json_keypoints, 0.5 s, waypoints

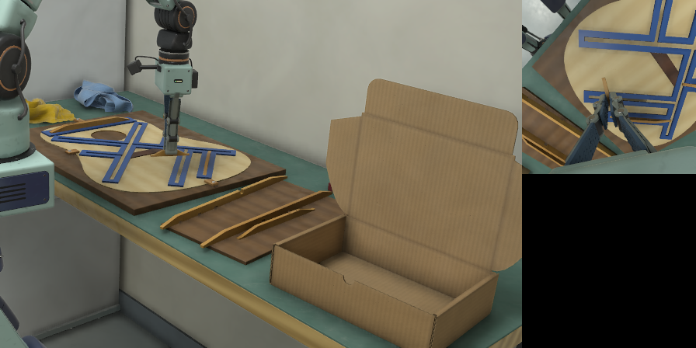R 477 142 90, 0 -2 -100, 33 94 -2, 6. Base. Camera -408 -1232 633, 60 72 -34, 78 -62 8
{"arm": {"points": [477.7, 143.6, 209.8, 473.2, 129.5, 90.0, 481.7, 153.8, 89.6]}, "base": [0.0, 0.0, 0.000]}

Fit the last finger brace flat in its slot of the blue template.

{"arm": {"points": [430.1, 274.5, 206.4, 422.8, 265.4, 86.5, 433.8, 282.1, 86.2]}}
